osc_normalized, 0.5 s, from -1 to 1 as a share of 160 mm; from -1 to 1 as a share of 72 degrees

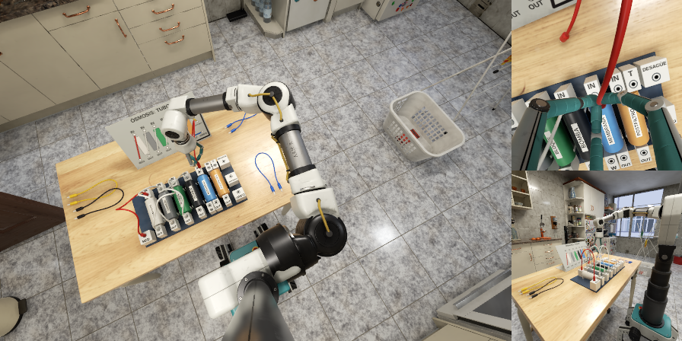R 550 32 154, 0 -1 -100, -75 -67 0, 0, tips 0 -3 200, 7 6 200, -7 3 198. Base. Camera 46 -29 1125, 32 -16 -93, -44 -90 0

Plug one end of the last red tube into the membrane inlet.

[-0.096, -0.023, -0.026, 0.000, 0.000, 0.000, 0.79, 0.000, 0.000, 0.000, 0.000, 0.000, 0.000, 0.000, 0.000, 0.000, 0.000, 0.000, 0.000]
